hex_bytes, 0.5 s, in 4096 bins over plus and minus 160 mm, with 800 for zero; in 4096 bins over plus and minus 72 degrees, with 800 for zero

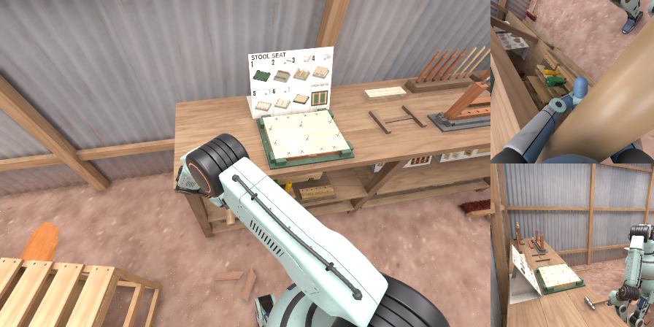R -24 823 396, 70 72 7, -70 70 -16, 28, tips 0 15 142, -17 16 141, 28 -3 128. Base. Head -10 54. Camera 1551, 0 81 58, 100 0 0

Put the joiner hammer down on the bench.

8617FC80A800800800E9880081A7E87E38018037E980780B800800800800800
